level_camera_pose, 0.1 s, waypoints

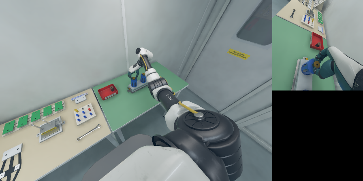R -20 553 607, 0 100 0, -98 0 -18, 18, tips 14 30 124, 24 63 125, 6 65 124, -10 43 56, -22 42 51. Base. Head -34 50. Camera 701, 0 77 64, 100 0 0
R495638402500600500402500482018t500500500i500500500m500500500r500500500l500500500 B500500500 E500500

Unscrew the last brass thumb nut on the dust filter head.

R495638402500600500401500510023t500497500i500503500m500503500l501499500 E501500
